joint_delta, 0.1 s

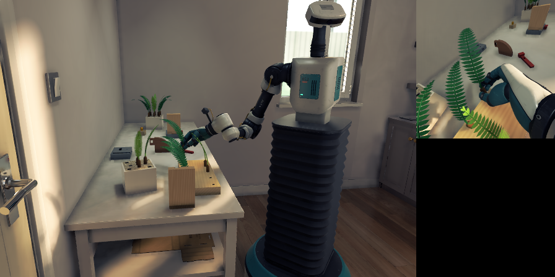R joints -8 25 115 -30 -87 138, 393 -473 880, 70 -28 -66, -40 -91 -4, 8, tips 15 34 124, 25 56 126, 7 57 125, -10 42 56, -22 42 51. Torso joints 330. Base. Camera 1393 375 1269, -79 -56 -26, -58 81 1

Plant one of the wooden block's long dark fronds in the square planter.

R507601572609425439492t502515495i497492497m499493497r500500500l500500500 B500500500
